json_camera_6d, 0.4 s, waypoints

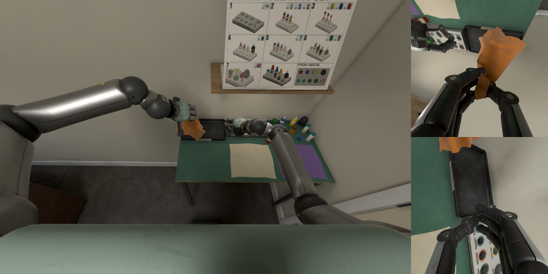R 130 -57 828, -40 -6 91, 7 -100 -4, 0, tips 0 -9 144, 23 2 146, 0 6 147, -23 2 146. L -70 -103 669, 33 -4 94, -94 6 34, 0, tips 0 6 145, 23 2 145, 0 -8 149, -23 2 145. Base. Head 0 54. Camera 786, 0 -58 -81
{"right": {"position": [0.130, -0.057, 0.828], "rotation": [-0.913, -0.048, -0.406, 0.069, -0.997, -0.037], "gripper": 0.000, "thumb": [0.000, -0.009, 0.144], "index": [0.023, 0.002, 0.146], "middle": [0.000, 0.006, 0.147], "ring": [-0.023, 0.002, 0.146]}, "left": {"position": [-0.070, -0.103, 0.669], "rotation": [0.070, 0.997, 0.015, -0.940, 0.061, 0.336], "gripper": 0.000, "thumb": [0.000, 0.006, 0.145], "index": [0.023, 0.002, 0.145], "middle": [0.000, -0.008, 0.149], "ring": [-0.023, 0.002, 0.145]}, "base": [0.000, 0.000, 0.000], "head": [0.001, 0.948]}

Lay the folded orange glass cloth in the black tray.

{"right": {"position": [0.135, -0.050, 0.814], "rotation": [-0.889, -0.091, -0.450, 0.118, -0.993, -0.031], "gripper": 0.000, "thumb": [0.000, -0.006, 0.143], "index": [0.023, 0.003, 0.146], "middle": [0.000, 0.003, 0.146], "ring": [-0.023, 0.002, 0.146]}, "left": {"position": [-0.067, -0.100, 0.662], "rotation": [0.318, 0.946, -0.065, -0.881, 0.320, 0.348], "gripper": 0.000, "thumb": [0.000, -0.002, 0.142], "index": [0.023, 0.002, 0.145], "middle": [0.000, 0.001, 0.145], "ring": [-0.023, 0.002, 0.146]}, "base": [0.001, 0.000, 0.000], "head": [0.001, 0.948]}
